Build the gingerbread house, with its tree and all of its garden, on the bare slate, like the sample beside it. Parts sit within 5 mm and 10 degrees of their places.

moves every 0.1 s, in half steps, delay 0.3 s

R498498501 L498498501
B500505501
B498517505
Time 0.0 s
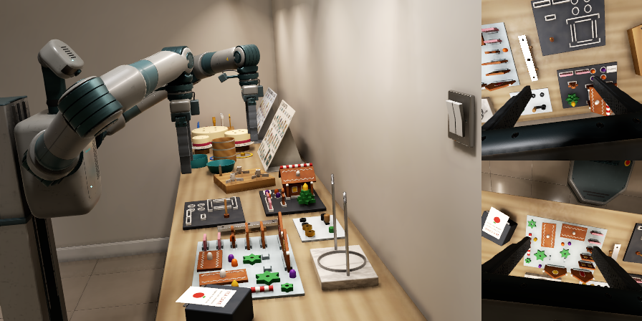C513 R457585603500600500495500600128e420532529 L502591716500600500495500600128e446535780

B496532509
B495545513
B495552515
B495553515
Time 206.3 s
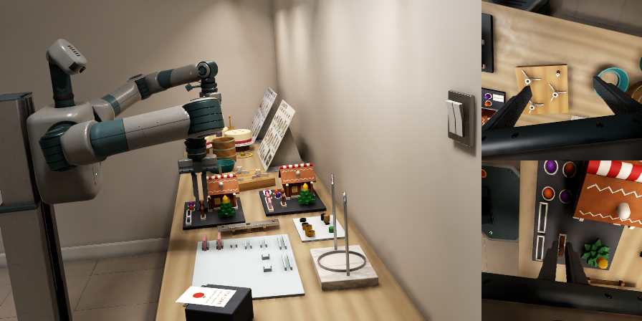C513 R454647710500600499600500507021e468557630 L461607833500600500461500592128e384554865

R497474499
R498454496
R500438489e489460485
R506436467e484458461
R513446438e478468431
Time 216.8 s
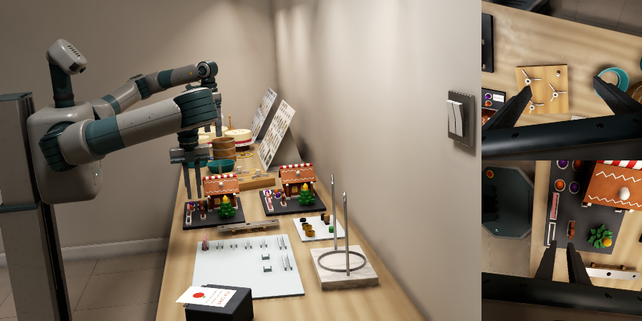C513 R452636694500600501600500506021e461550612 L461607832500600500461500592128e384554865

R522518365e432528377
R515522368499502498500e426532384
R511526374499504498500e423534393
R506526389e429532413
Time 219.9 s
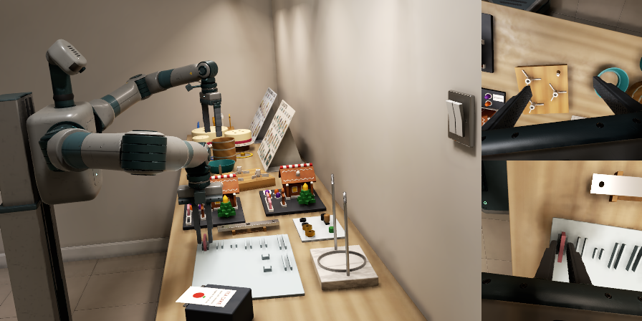C513 R459655647500600500600500502021e436566568 L461607832500600500461500592128e384555865

R497498499499500498497
R497498499499500498496
R497498499500500500497
hold
R499498498502500499497
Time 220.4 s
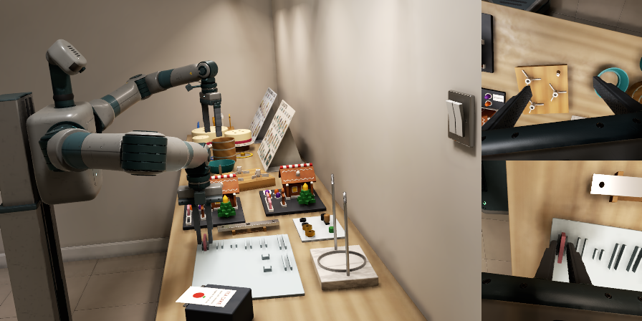C513 R459655647500600500600500502017e436566569 L461607832500600500461500592128e384555865

hold
R499500498500500500497
hold
R498500501500500500497
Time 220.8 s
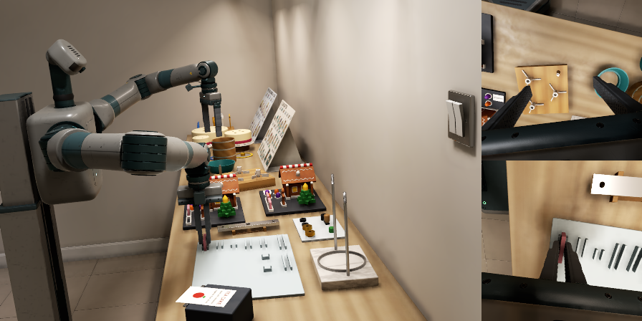C513 R459655647501600500600499502012e436566568 L461607832500600500461500592128e384555865

hold
R498496501
R497484499
R498468501
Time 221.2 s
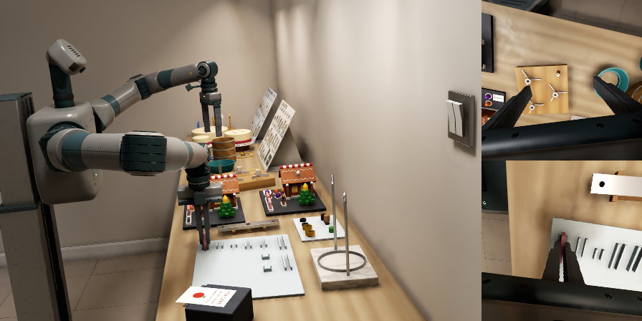C513 R459655647500600500600500502006e436566568 L461607832500600500461500592128e384555865

R499448509
R498434522e512460519
R496432554500498500500
R493438583
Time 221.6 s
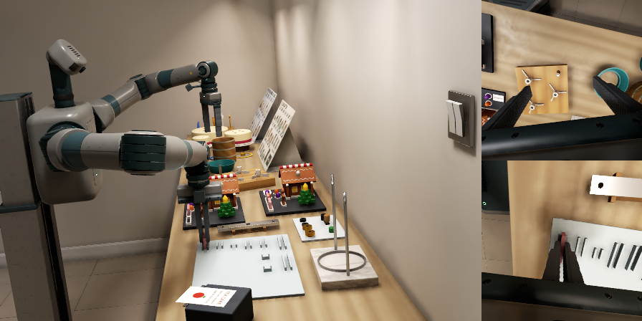C513 R459652647501600500600499502006e435564568 L461607832500600500461500592128e384555865

R487452605500496500500
R483466615e577464607
R474480619e575470614
R467490620500498500500e572476622
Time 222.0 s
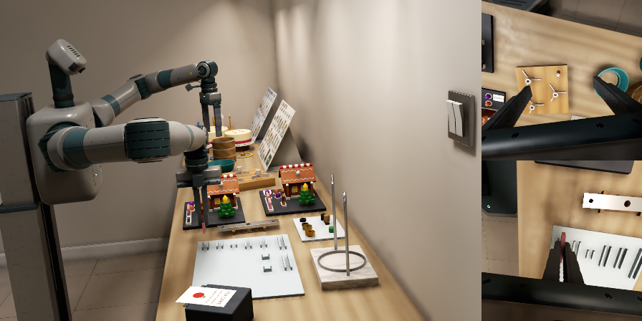C513 R459641657501600500600499503006e443557578 L461607832500600500461500592128e384555865

R458500619501496502500e567486624
R452508615
R448518608503496501500
R446526598
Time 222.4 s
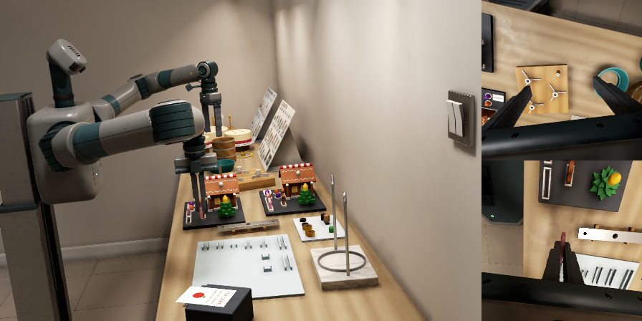C513 R454638678501600499600499505006e456552599 L461607832500600500461500592128e384554865

R451534579502498499500
R459538558
R473534533e515518548
R485526515
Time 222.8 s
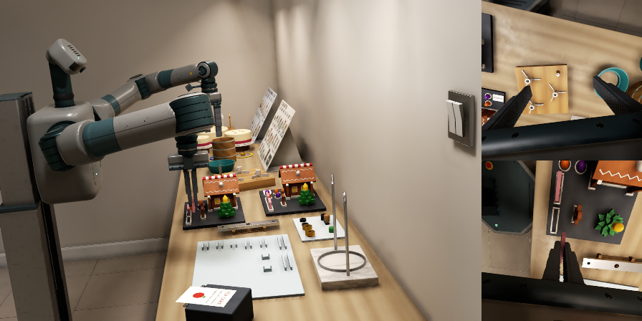C513 R446641697500600500600500507006e464553619 L461607833500600500461500592128e384554865

R493514505
hold
hold
hold
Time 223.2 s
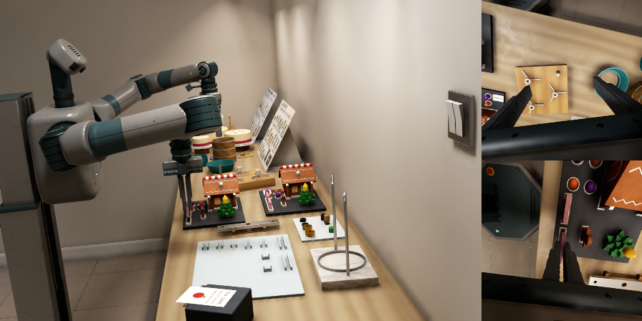C513 R441647703500600500600500507006e466556626 L461607833500600500461500592128e384555865

R499500498500498500500
hold
R498504496
R498514496502500499500
R498522496
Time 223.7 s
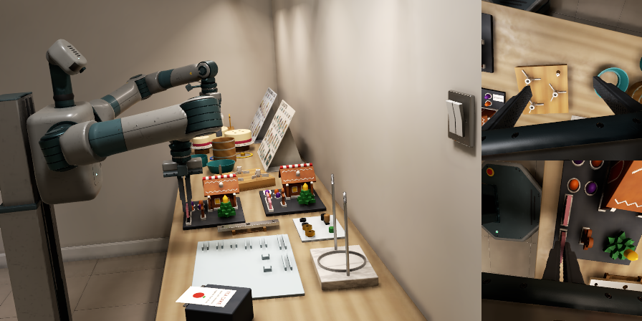C513 R442647703500600500600500507006e467556626 L461607833500600500461500592128e384555865

R498524496
R499522498
R497520499
R497514499
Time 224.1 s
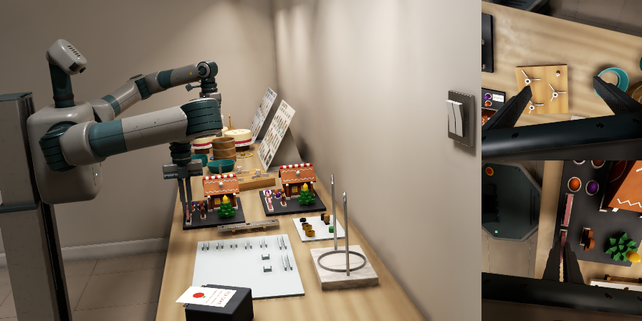C513 R442650703500600500600500508006e467559626 L461607833500600500461500592128e384555865

hold
R499502498
hold
hold
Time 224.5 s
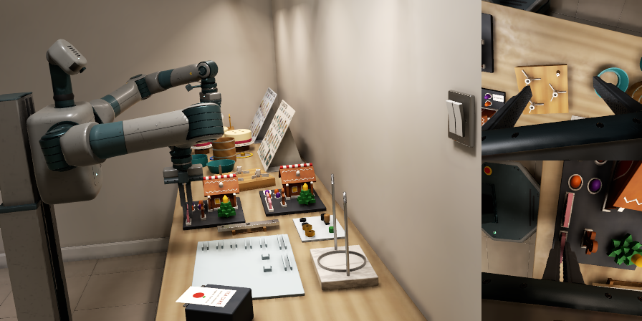C513 R442653703500600501600500508006e467561626 L461607833500600500461500592128e384555865

R499500498500500500533
hold
hold
hold
R495492498
